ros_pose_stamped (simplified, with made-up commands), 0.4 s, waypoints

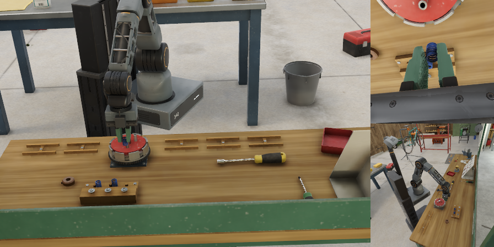R 185 -397 932, 0 -1 -100, 89 46 0, 16. Base. Camera 1025 -1490 1740, -43 76 -49, 88 47 -4
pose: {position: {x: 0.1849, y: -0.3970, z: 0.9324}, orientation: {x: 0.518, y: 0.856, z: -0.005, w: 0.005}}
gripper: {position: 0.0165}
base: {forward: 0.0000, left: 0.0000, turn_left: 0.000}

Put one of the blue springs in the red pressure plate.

pose: {position: {x: 0.1600, y: -0.3552, z: 0.9242}, orientation: {x: 0.518, y: 0.856, z: -0.003, w: 0.002}}
gripper: {position: 0.0002}
